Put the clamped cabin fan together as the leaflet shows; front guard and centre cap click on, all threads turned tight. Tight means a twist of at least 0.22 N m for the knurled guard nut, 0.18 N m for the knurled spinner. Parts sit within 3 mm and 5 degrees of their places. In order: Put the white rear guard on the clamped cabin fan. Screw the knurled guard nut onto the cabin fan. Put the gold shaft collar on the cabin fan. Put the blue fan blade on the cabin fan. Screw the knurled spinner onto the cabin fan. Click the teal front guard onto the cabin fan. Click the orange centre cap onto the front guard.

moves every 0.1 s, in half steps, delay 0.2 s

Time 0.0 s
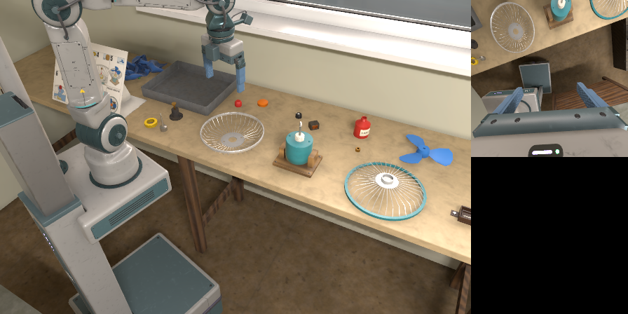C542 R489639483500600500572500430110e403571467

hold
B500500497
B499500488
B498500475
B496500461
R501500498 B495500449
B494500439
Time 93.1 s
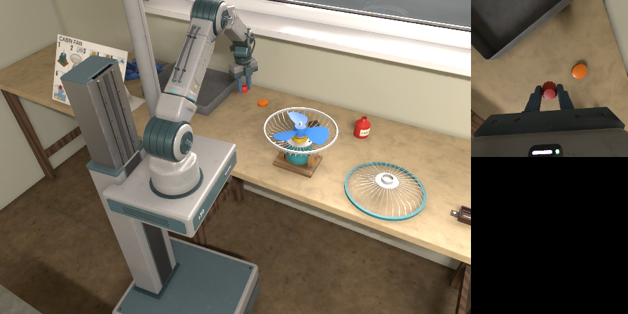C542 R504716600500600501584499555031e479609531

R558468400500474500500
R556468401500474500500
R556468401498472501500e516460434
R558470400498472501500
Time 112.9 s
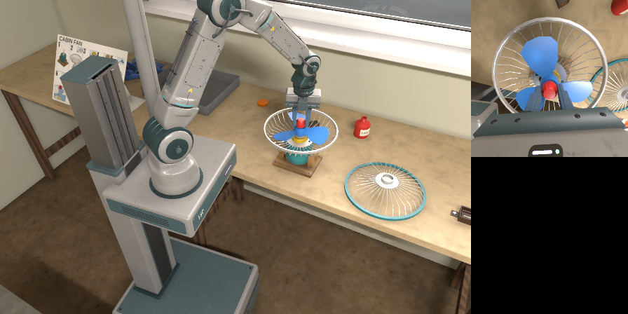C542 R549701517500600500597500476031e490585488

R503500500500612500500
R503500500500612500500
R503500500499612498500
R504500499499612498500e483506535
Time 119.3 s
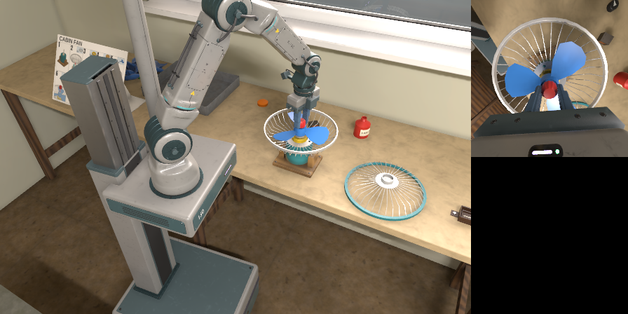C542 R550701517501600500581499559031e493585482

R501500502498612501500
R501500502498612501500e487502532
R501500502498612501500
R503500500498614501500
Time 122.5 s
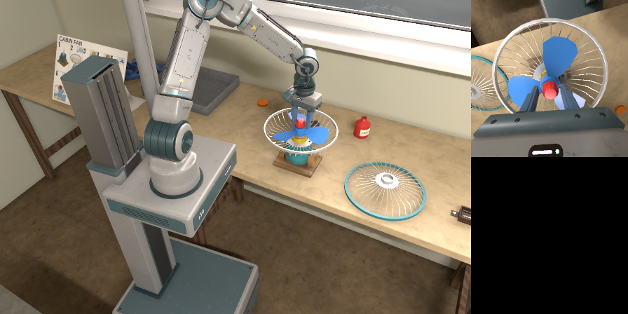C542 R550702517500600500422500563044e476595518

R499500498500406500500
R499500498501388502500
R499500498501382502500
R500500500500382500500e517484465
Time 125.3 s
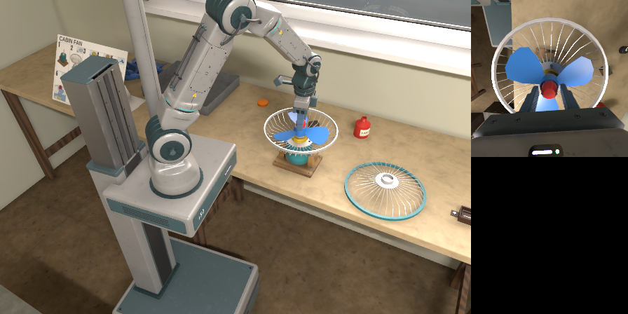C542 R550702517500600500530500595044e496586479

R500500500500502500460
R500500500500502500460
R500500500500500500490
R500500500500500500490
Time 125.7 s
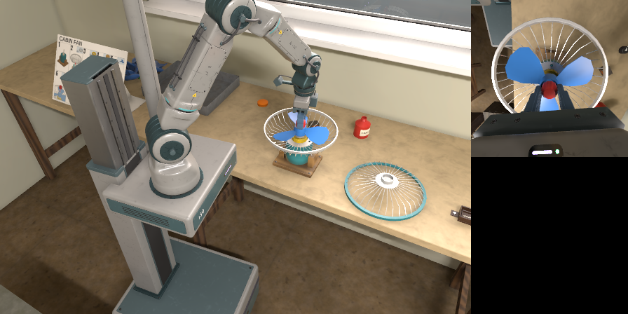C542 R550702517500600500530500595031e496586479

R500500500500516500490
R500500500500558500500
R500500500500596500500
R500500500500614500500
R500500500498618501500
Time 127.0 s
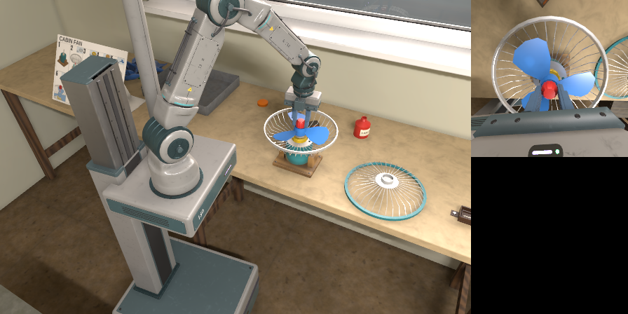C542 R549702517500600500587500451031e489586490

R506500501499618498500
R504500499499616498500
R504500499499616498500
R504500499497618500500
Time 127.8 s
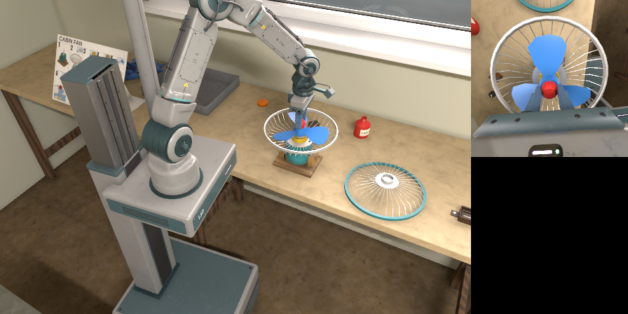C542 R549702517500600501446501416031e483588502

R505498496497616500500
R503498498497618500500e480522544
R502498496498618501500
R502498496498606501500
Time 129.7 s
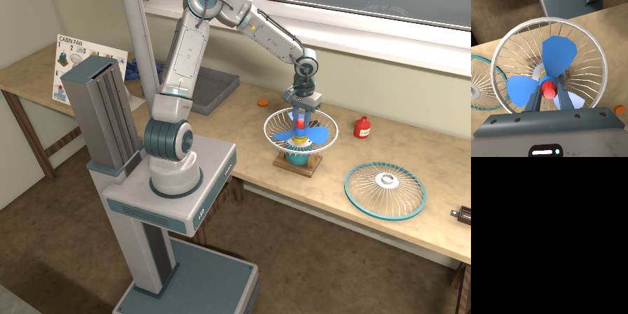C542 R550702517500600500423500563031e476596519

hold
R502498499500504500512
hold
hold
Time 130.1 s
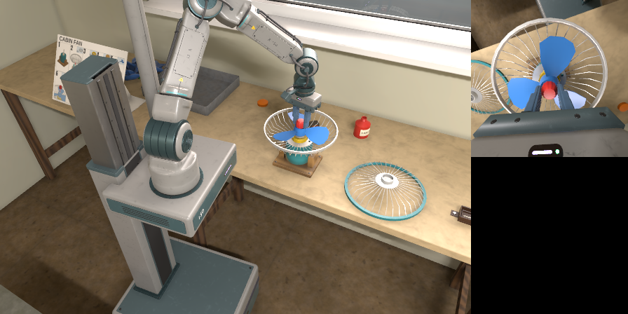C542 R550702517500600500426500567031e476596520

hold
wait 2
R499476498
R503450498500498500515
R521438487502494499500
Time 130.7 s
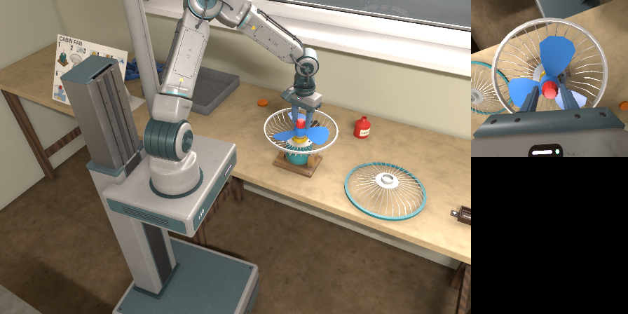C542 R550702517500600500427500568043e476596520

R545446474500490500500
R572464459500484500500
R588478450500478500500
R596492444500474500500
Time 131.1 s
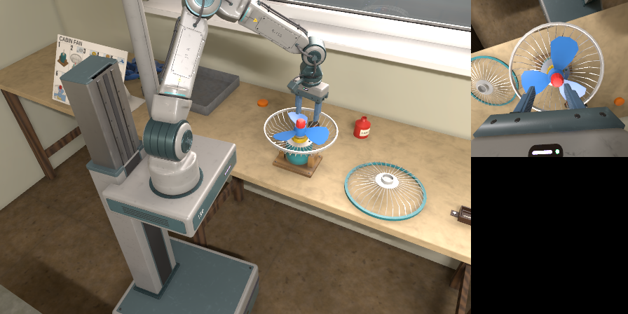C542 R556690513500600500424500565058e476593516

R599502442500470500500
R597516443500468500500
R596526444500468500500e589550476
R592538447502466499500e588556475
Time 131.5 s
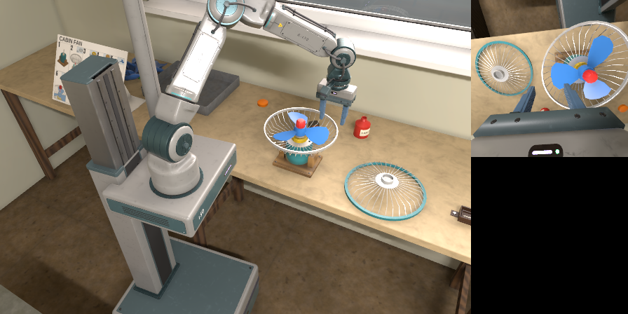C542 R575689502500600500413500549058e491598511

R589550449502466499500
R583558451502466499500
R580566453502468499500
R578570457502468499500
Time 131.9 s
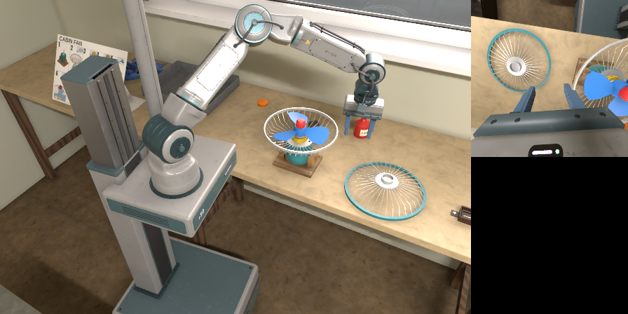C542 R593697491500600500404500527058e509608506

R575574457502470499500
R572578459500472497500
R566578461500476497500
R551572472499484498500
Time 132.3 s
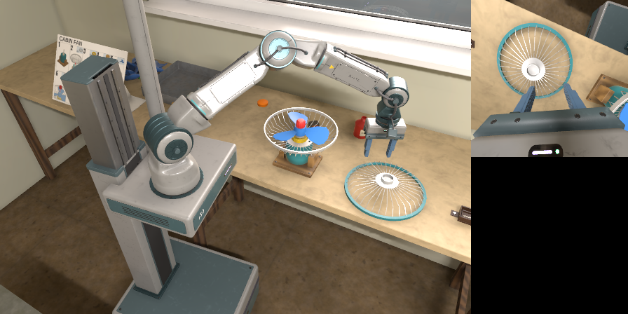C542 R608711482499600500400499505058e525623497

R536560481500492500500
R517538493
R506516498
R501504502
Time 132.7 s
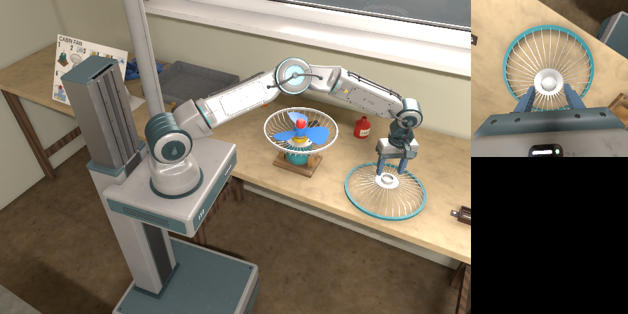C542 R618725477499600500400499495058e535638489

hold
hold
hold
hold
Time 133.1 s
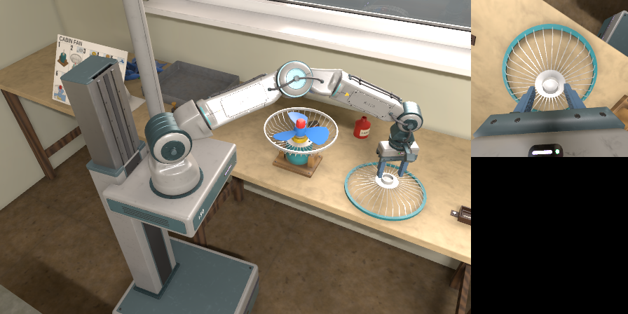C542 R618726476500600500400500495058e536641488

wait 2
R498504501
R497508502
R497510502502498499500
R497510502
R498510501500500500500
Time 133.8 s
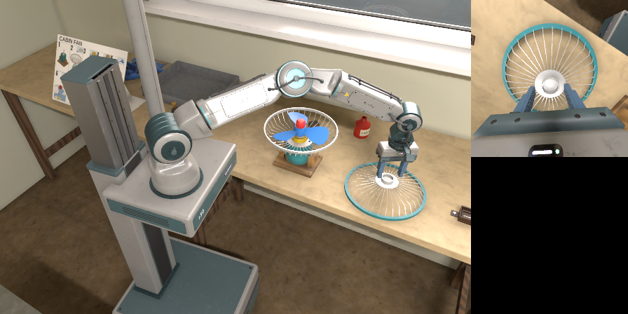C542 R618727477500600500400500495058e536641489

R498510501
R500510500
R500510500
R502508499
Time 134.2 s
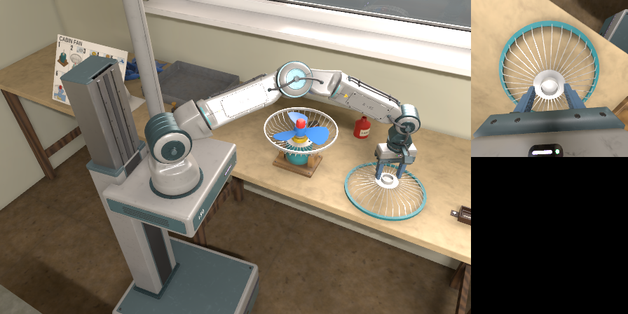C542 R618729477500600500400500495058e536641489

R500504500
hold
R500500500500500500460
R500500500500500500460
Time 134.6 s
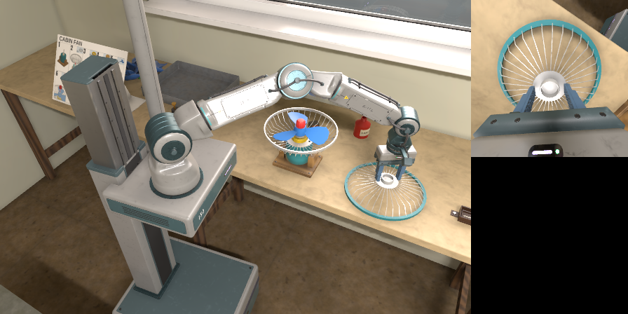C542 R618731477500600500400500495058e536642489

R499500498500500500460
R499500498500500500490
R500500500500500500490
R500500500500500500490
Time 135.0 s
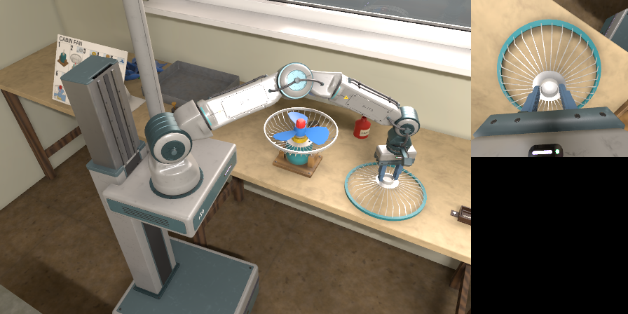C542 R618731477500600500400500495039e536642489

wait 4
R500470500500498500500
R500438500
R498402501500494500500e481452504
R495390504500492500500
R493382508500488500500
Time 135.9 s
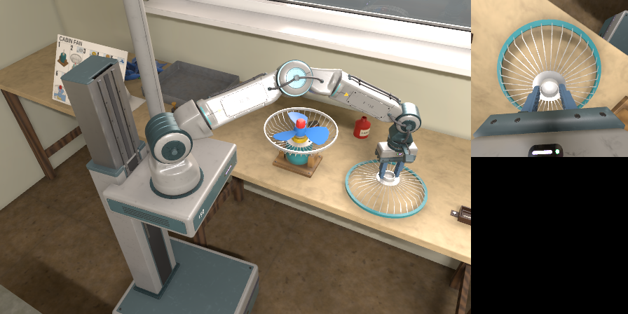C542 R618723477500600500400500494039e534637489

R488382511500488500500
R481384519500486500500
R471390529500486500500
R458404544500486500500
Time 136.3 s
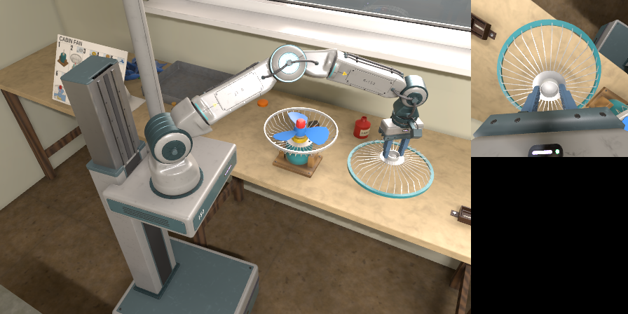C542 R616703478500600500401500487039e531628489

R443424554500486500500
R428450568500484500500e430434547
R415470570498484501500
R405482567498484501500
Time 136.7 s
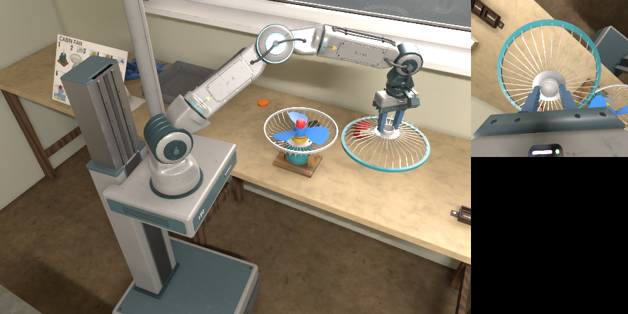C542 R609683487501600500403501477039e521614493

R398484560500484500500
R395484553501486502500
R393484547501486502500
R392486542498486501500e411446504
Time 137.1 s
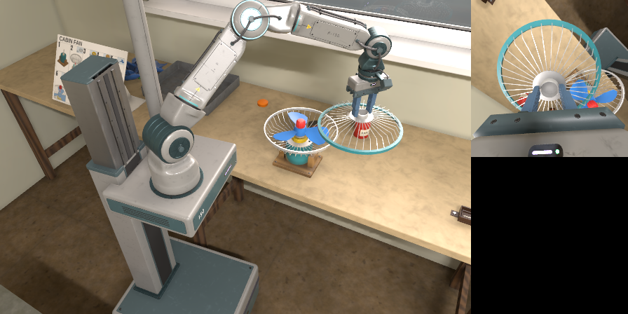C542 R591679500501600500406501466039e504601501

R390488539498486501500
R390492539498488501500
R394498535500490500500
R413510530501494502500
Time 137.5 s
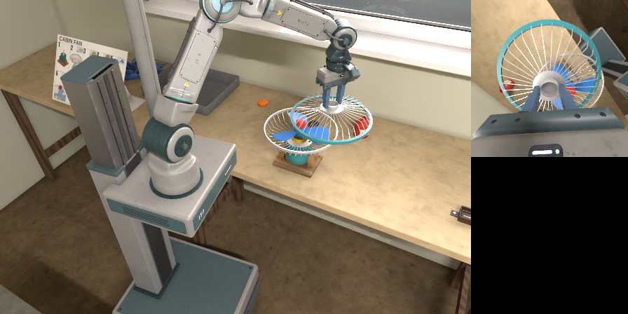C542 R569677510501600500410500457039e486589502

R434518521501496502500
R467518512
R488510504
hold
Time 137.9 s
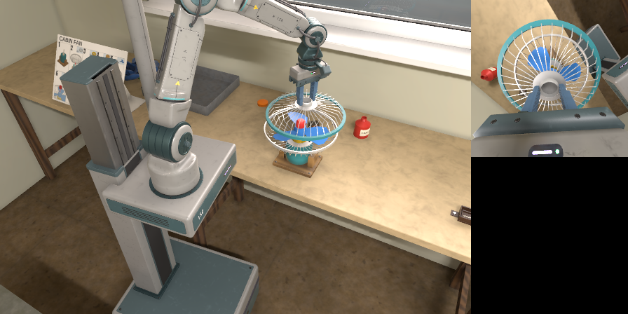C542 R550679516500600500412500452039e473582498

hold
R500500500
hold
hold
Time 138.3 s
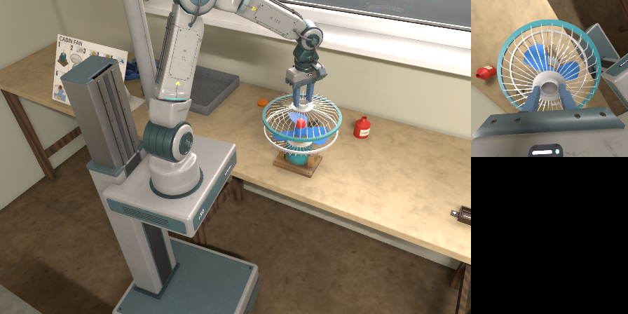C542 R549680517500600500412500452039e473582498

hold
R500522503
R501546504
R500556503
R500546500
R499526498
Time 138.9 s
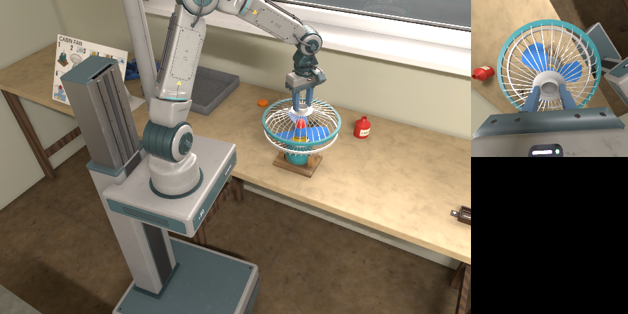C542 R549686517500600500412500452039e475583500

hold
hold
hold
hold
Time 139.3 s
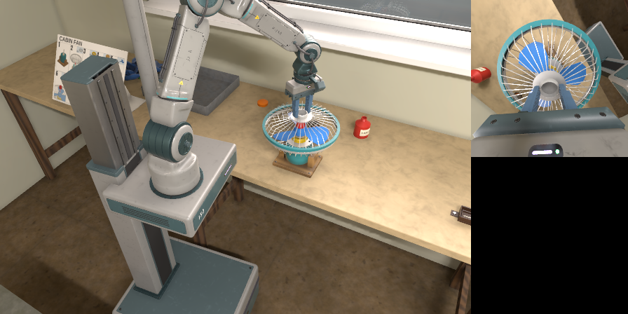C542 R549691517500600500412500452039e477585502

R500502500
R500506500
R499510498
R499510498e501506512
R499512498
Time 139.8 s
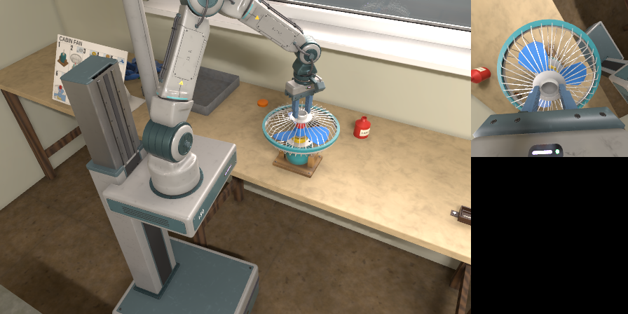C542 R549692518500600500412500452039e477585502

R500512500
R500516500
R500520500
R500524500
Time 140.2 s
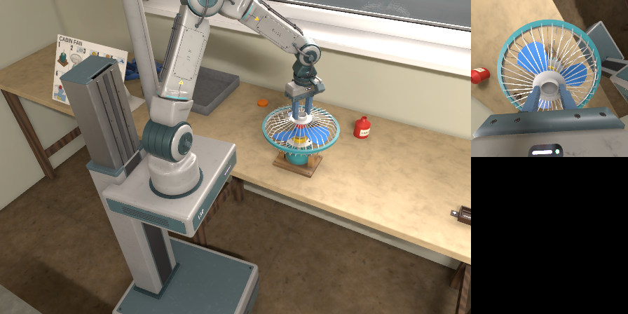C542 R549693517500600500412500452039e478586504

hold
hold
R498520501
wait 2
R498514501
R498506501
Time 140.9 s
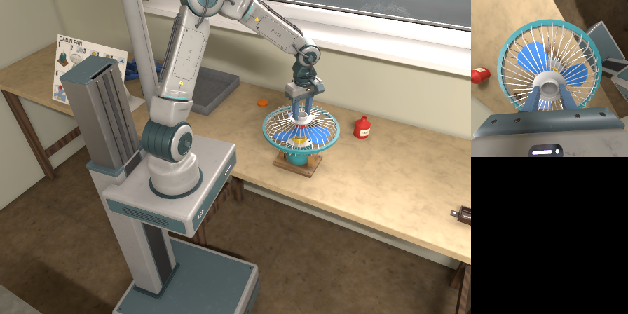C542 R549693517501600501412501452039e478586504

R498500501
R498496501
R498494501
hold
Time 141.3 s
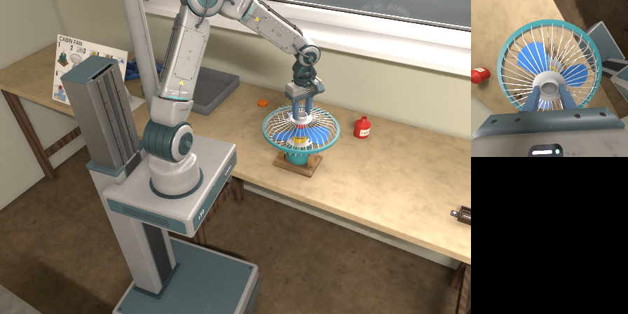C542 R549693517501600500412501452039e477586503

hold
R500498500500500500500
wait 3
R500500500500500500515
hold
hold
R499500498
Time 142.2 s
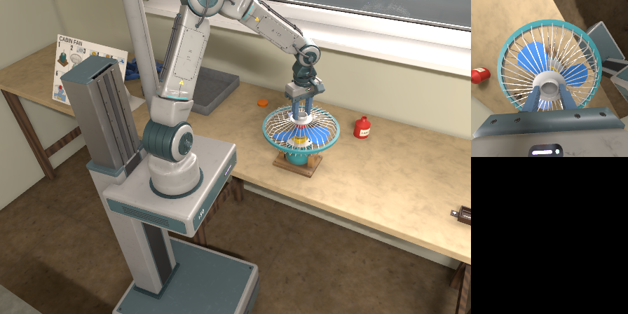C542 R549693517501600500412501452041e477586503

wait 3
R498478504
R495456514498500501514
R488452544500498500500
R479468575500496500500
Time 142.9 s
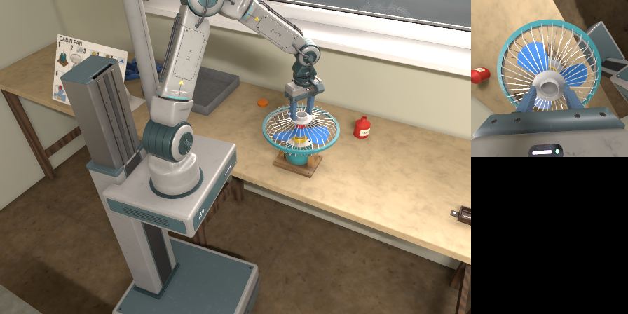C542 R549691518501600500412501452055e476585502

R470486601500494500500
R468496608498492501500
R466506609500490500500
R466512609500490500500
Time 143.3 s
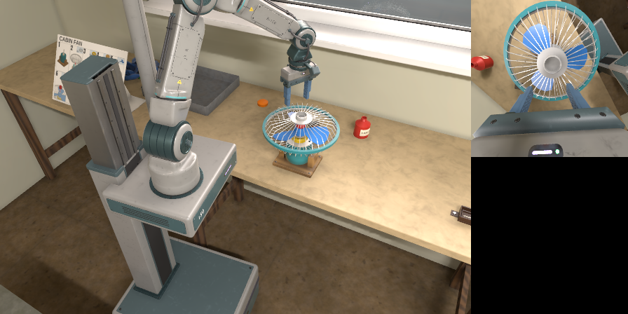C542 R546685531500600500413500450068e472585505

R466520609500492500500e490534554
R468528608501492502500e491540559
R468538605501490502500
R470542601502488499500
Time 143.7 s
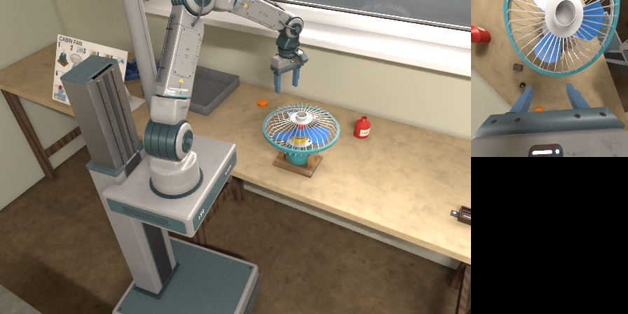C542 R540687553500600499417500445068e470590514

R471548599502490499500
R472554597502490499500
R473562595500490500500
R473566592500490500500
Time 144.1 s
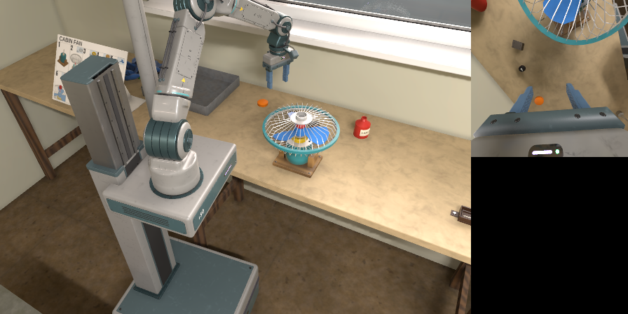C542 R533696576500600500421500438068e470603529

R472568587501490502500
R473570585503490500500
R476574582502490499500
R477580579502492499500
